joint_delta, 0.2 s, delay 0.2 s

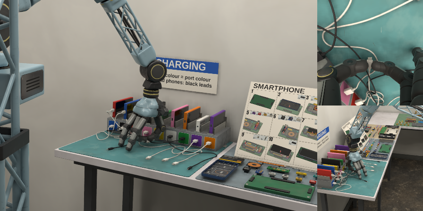R joints 12 63 -23 91 -139 -37 -12, 694 -329 21, 1 4 -100, -69 73 3, 5, tips 0 -16 158, 30 100 175, 0 12 160, -30 95 176. Torso joints 644. Camera -938 -542 495, 97 10 -20, 12 -99 5

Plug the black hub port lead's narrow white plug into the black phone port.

R497487500529511513501495t500510495i500501500m500485491r500499500
